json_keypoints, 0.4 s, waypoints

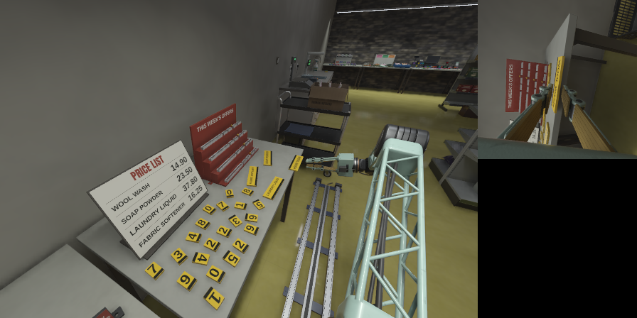R 810 -648 25, 74 62 -24, -19 -15 -97, 26. Base. Head -23 32. Camera 62 175 689, 78 -33 -53, -39 -92 0
{"arm": {"points": [720.7, -722.9, 54.2, 814.2, -644.6, 47.5, 805.8, -651.5, 3.3]}, "base": [0.0, 0.0, 0.000], "head": [-0.403, 0.557]}

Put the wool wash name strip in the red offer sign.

{"arm": {"points": [727.4, -715.6, 9.1, 819.9, -638.8, 30.1, 819.5, -639.3, -15.5]}}
